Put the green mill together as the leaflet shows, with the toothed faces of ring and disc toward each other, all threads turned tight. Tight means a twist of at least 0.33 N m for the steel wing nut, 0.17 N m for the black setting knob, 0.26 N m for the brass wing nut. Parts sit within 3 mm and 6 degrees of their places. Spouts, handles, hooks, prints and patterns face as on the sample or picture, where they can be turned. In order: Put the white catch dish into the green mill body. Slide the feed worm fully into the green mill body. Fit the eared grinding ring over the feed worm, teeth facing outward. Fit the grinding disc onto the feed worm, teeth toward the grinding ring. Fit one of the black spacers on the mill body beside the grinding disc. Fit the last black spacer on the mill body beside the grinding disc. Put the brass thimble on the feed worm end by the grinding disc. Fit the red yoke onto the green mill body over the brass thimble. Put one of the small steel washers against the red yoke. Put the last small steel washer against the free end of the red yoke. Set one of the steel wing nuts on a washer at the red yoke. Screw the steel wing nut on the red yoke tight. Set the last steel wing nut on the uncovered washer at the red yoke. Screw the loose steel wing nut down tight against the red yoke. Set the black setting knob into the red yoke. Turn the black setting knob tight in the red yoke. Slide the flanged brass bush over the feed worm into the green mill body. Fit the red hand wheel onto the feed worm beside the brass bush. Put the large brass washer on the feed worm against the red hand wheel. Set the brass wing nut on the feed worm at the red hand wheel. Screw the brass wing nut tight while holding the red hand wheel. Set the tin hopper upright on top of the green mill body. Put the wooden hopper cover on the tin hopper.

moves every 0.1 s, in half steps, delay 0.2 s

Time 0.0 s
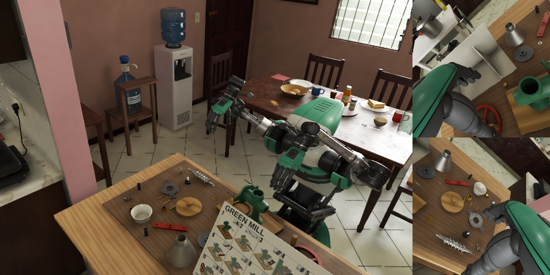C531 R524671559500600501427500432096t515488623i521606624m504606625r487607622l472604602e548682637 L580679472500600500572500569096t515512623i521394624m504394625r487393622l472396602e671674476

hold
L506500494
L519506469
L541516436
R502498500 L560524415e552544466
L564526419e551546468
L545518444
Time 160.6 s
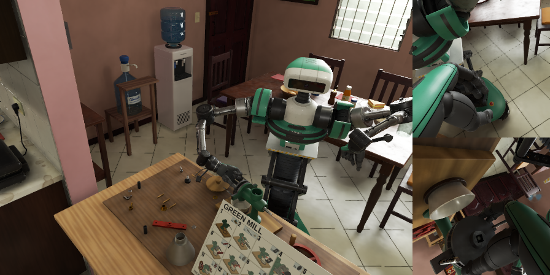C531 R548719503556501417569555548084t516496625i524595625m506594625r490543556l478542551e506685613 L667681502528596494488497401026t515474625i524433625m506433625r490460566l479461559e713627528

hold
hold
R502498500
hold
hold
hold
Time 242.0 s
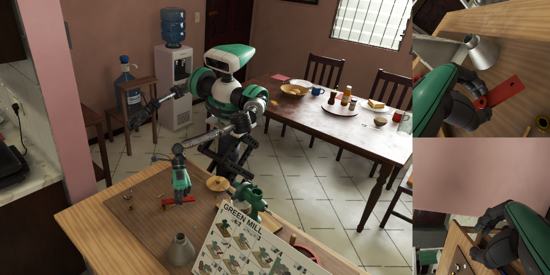C531 R400709623497504400413550505027t515526625i523567625m506568625r490540566l478539559e456707747 L477727491500600500478500598020t515471624i524436625m506435625r490457556l478459550e547662555

L510468504507518484500t501480494m499510495
L510462506509524480500
L510456506511526477500
L510456508511526475500
L512458509511526475500
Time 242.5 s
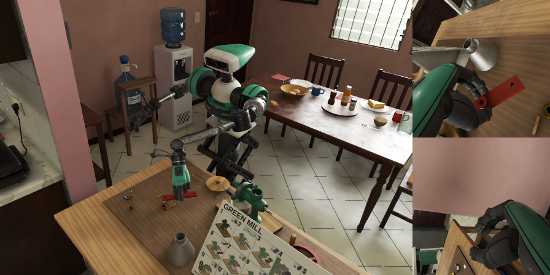C531 R401708623497504400413549505027t515526625i523567625m506568625r490540566l478539559e456707747 L480720492515599505494495600020t515471624i524436625m506436625r490457556l478459550e546659556

L514462509511526475500
L516468509511526473500
L519472511511526473500
L521476513511526475500
L523480515511528475500
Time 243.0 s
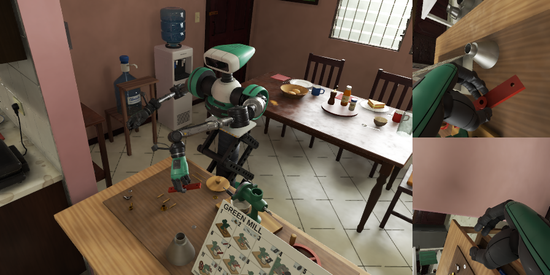C531 R400708623497504400413549505027t515526625i523567625m506568625r490540566l478539559e456707747 L484711495538592509515485598020t515471624i524436625m506436624r490457556l478459550e543656558

L525484515511528475500
L527488515513526475500e510484502
L531492517513526475500
L531496519511526475500
L531498521511526475500
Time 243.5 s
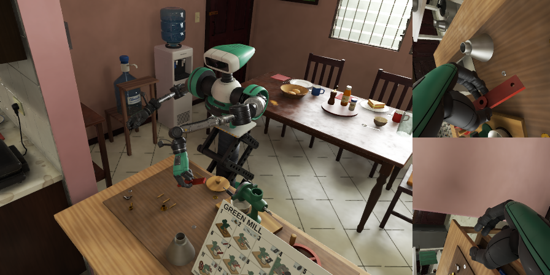C531 R400708623497504400413549505027t515526625i523567625m506568625r490540566l478539559e456707747 L492707499559580506533469589020t515471624i524436625m506436624r490457556l478459550e546652557

L533502520511526473500
L533502520511526473500
L535502520511526475500
L533500520513526475500
L535502520513526475500
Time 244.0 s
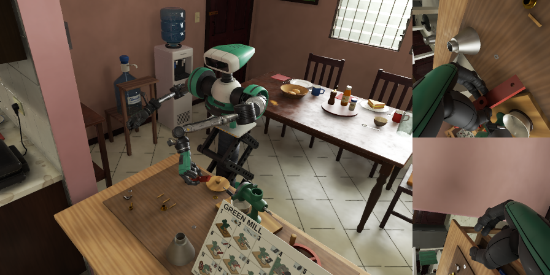C531 R400708623497504400413549505027t515526625i523567625m506568625r490540566l478539559e456707747 L502707504577563495545451575020t515471624i524436625m506436624r490457556l478459550e552650555

L535502520511526475500
L535502520511526475500
L535500520511526475500e518488497
L535500520511526475500e518484499
L535500522511526475500e520490497
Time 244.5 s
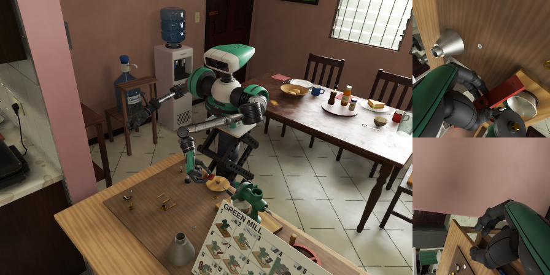C531 R400708623497504400413549505027t515526625i523567625m506568625r490540566l478539559e456707747 L510707508586548482548435559020t515471624i524435625m506436624r490457556l478459550e558649554

L535502522513526473500e526496497
L535502520513526475500t500480494i499509498m500510497e522494497
L535506520511526475500
L533506520511524475500
L531508519511524473500
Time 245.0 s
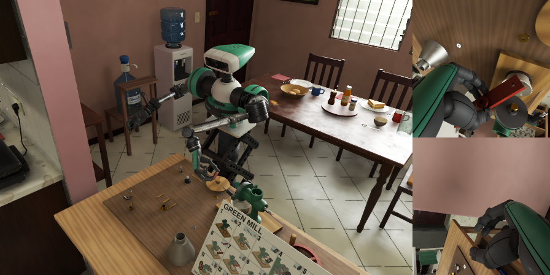C531 R400708623497504400413549505027t515526625i523567625m506568625r490540566l478539559e456707747 L519707513589531465544420541020t514470624i524435625m506435625r490457556l478459550e564646553

L529510517511526475500
L529512517511526475500
L529514517511526475500
L525518517513526475500
L523520515513526475500
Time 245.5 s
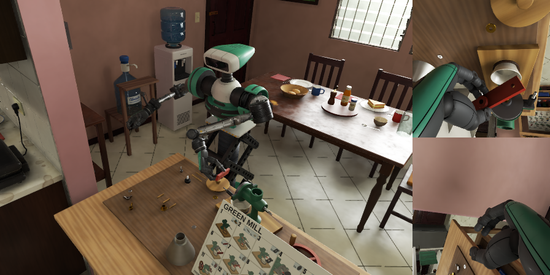C531 R400708623497504400413549505027t515526625i523567625m506568625r490540566l478539559e456707747 L527710517583515447532408523020t513470624i524435625m506434626r490457556l478459550e569646553

L523522513511524475500t502482494m500512495
L521522511511526475500
L519524511511526475500e500500500
L519524511511526475500e500500500
L516524509511524477500e496502500
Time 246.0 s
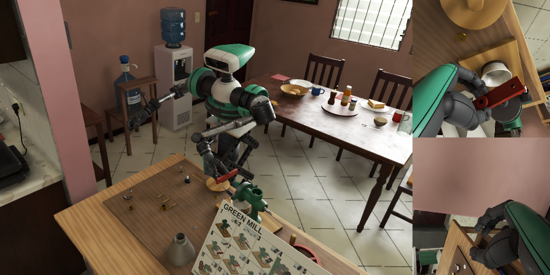C531 R401708623497504400413549505027t515526625i523567625m506568625r490540566l478539559e456707747 L532716520569504428512401506020t514470624i524435625m507435625r490457556l478459550e571647552

L514520507509518482500e504506498
L508512506505514488500e508514496
L504506504504508494500t503481494e506508498
L502502502
hold
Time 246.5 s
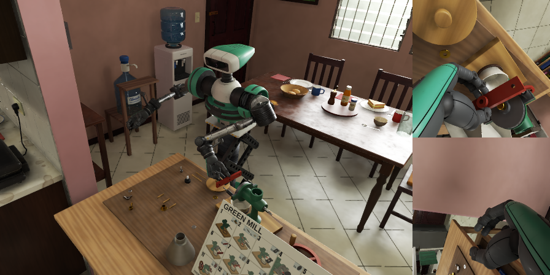C531 R401708623497504400413549505027t515526625i523567625m506568625r490540566l478539559e456707747 L534720521559500419500400499020t514470624i524435625m507435625r490457556l478459550e572649552

hold
hold
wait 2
L502500500
L502500500498500498500
hold
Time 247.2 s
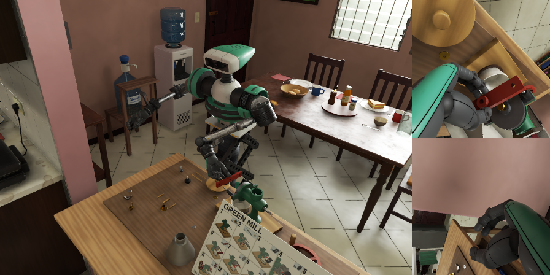C531 R400708623497504400413549505027t515526625i523567625m506568625r490540566l478539559e456707747 L534720521559500419500400499020t514470624i524435625m507435625r490457556l478459550e572649552

L500498500500500500500
hold
L504498498500500502500
L510500494500500504500e518508497
L514500489502498506500e530516495
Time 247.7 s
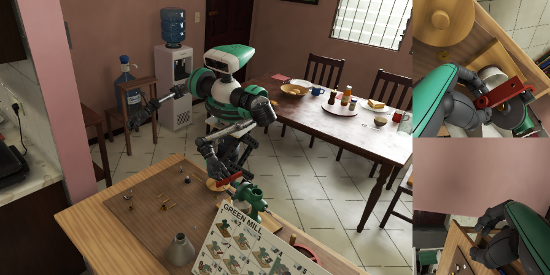C531 R400708623497504400413549505027t515526625i523567625m506568625r490540566l478539559e456707747 L535720521559500419500400500020t514470624i524435625m507435625r490457556l478459550e572649552

L513500487502498508500e534520494
L511500487t504481494m499512495
hold
hold
hold
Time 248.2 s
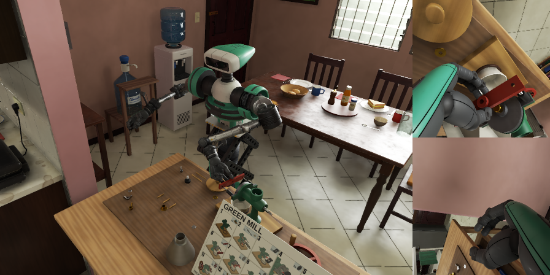C531 R401708623497504400413549505027t515526625i523567625m506568625r490540566l478539559e456707747 L538720518560504420504400499020t516470624i524435625m507435625r490457556l478459550e578652551

hold
L502498498502498496500
L502498496504498492500t501481494m499511496
L502498494504498492500
L504500494504498494500
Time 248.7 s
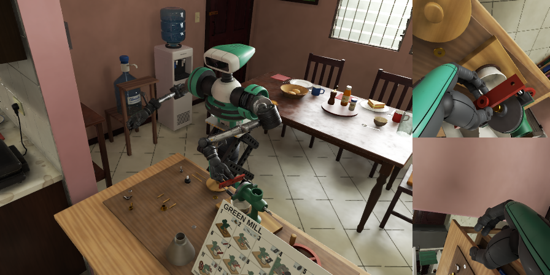C531 R401708623497504400413549505027t515526625i523567625m506568625r490540566l478539559e456707747 L538720517561503420502400498020t516470624i524435625m506435625r490457556l478459550e577652551

L506500494502498498500
L506498494
hold
hold
hold
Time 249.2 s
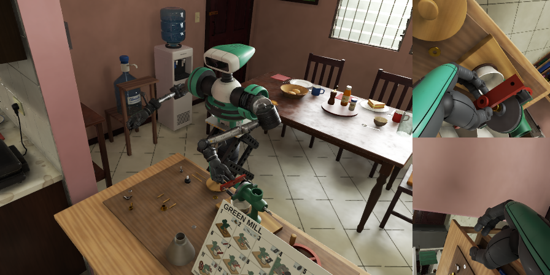C531 R401708623497504400413549505027t515526625i523567625m506568625r490540566l478539559e456707747 L539720516562503421499400496020t516470624i524435625m506435625r490457556l478459550e577652551

L506500492
L513500483e516512497
L517498479e522516497
L515498479t500481494e522516501
L511500485
L508498490
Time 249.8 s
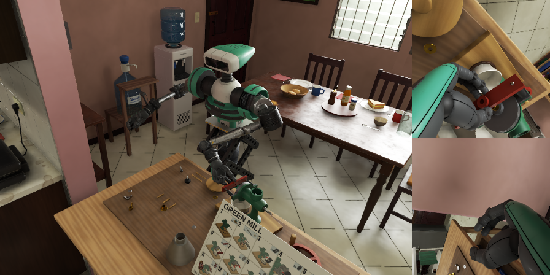C531 R401708623497504400413549505027t515526625i523567625m506568625r490540566l478539559e456707747 L542720512562503421499400496020t516470624i524435625m506435625r490457556l478459550e581655550

hold
hold
hold
Lt500486496i499508498m500508497
Lt500495499i500503499m500503499
Lt500501500i500499500m500499500
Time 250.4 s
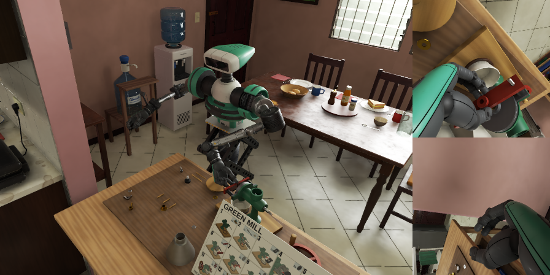C531 R400708623497504400413549505027t515526625i523567625m506568625r490540566l478539559e456707747 L542720511561503421499400496020t515470624i524435626m506435625r490457556l478459550e582655550

Lt500501500i500499500m500499500
Lt500502500i500498500m500499500
L502500500t500502500i500498500m500498500
Lt500506500i500495500m500495500r500501501l500501501
Lt500506500i500495499m500494499r500501502l501503503
Li500497500m500496500r500502506l500501504
Lm500499500r500501504l500501504
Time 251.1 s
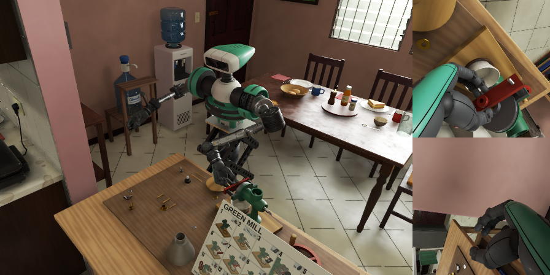C531 R401708623497504400413549505027t515526625i523567625m506568625r490540566l478539559e456707747 L543720511561503421499400496033t515477624i524428625m506428625r490458557l478460552e583655550

Lr500501507l501500506
Lr500501505
Lr500501503
Lr500500502
Lr500500501
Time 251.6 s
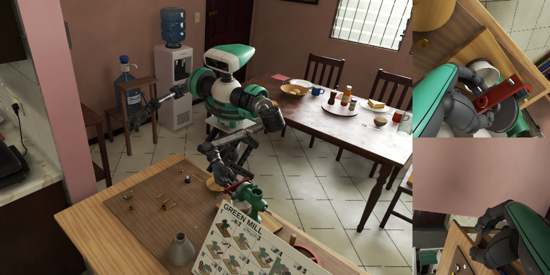C531 R401708623497504400413549505027t515526625i523567625m506568625r490540566l478539559e456707747 L543720511561503421499400496036t515478624i524427626m506427625r490459565l479461559e583655550

L498500502
L487500517
L476498533
L466496546
L462496550500498502500
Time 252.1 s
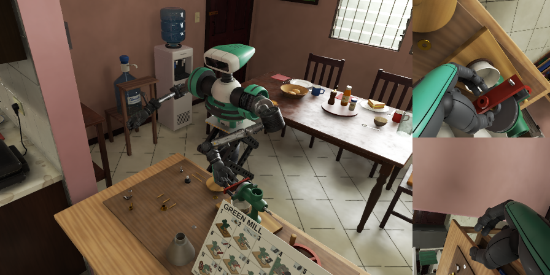C531 R401708623497504400413549505027t515526625i523567625m506568625r490540566l478539559e456707747 L541720513561503421499400496036t515478624i524427626m506427625r490460566l479461559e580655550

L474498533
L491498512
hold
hold
hold
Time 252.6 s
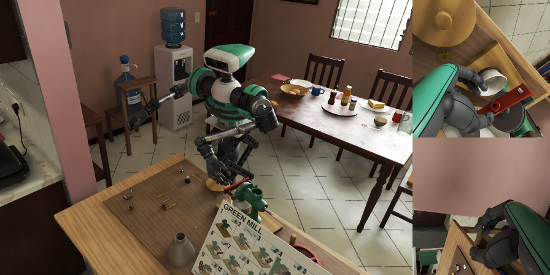C531 R400708623497504400413549505027t515526625i523567625m506568625r490540566l478539559e456707747 L535719521562503422500400496036t515478624i524427626m506427625r490460566l479461559e575655550

L500500500t500504501i499495501m500504498
Lt500514502i497484502m499517487
Lt500525501i496474500m499527469
Lt500528498i495474497m500523460
Lt500520497i494483496m501512467
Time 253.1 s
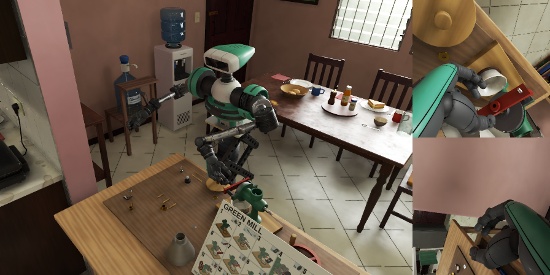C531 R400708623497504400413549505027t515526625i523567625m506568625r490540566l478539559e456707747 L535720521562503422500400496054t515498626i521406627m505451603r490460566l479461559e575655550

hold
Li497498499m500501493
Lm500499496
L498496500500500502500t500493501i499503501m500499497
L490484500503492512500t500487502i500508502
